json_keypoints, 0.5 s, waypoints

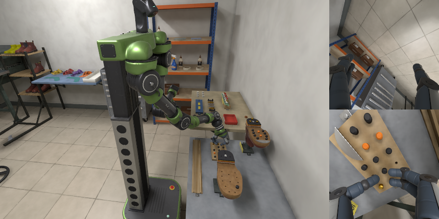R 520 147 804, 0 0 -100, -88 48 0, 17, tips 0 -18 129, 12 16 131, -12 17 131. L 83 565 884, -2 48 -88, -70 -63 -33, 126, tips 0 75 145, 12 -74 147, -12 -74 147. Base. Camera 306 -954 1703, -16 86 -48, 99 16 -3
{"right": {"points": [520.1, 147.8, 923.7, 535.9, 138.4, 803.6, 503.4, 156.1, 803.7], "thumb": [0.0, -17.6, 129.2], "index": [11.5, 16.3, 130.7], "middle": [-11.5, 16.7, 131.0]}, "left": {"points": [84.9, 507.5, 989.5, 31.9, 518.5, 859.8, 133.9, 611.2, 908.3], "thumb": [0.0, 75.2, 145.4], "index": [11.5, -74.1, 146.5], "middle": [-11.5, -74.1, 146.5]}, "base": [0.0, 0.0, 0.000]}

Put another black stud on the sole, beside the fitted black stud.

{"right": {"points": [517.9, 150.6, 908.1, 534.0, 141.8, 788.1, 501.5, 159.2, 788.1], "thumb": [0.0, -17.5, 129.3], "index": [11.5, 16.2, 130.8], "middle": [-11.5, 16.6, 131.1]}, "left": {"points": [84.9, 507.1, 989.5, 31.8, 518.3, 859.9, 133.9, 610.9, 908.4]}, "base": [-0.1, 0.0, 0.000]}
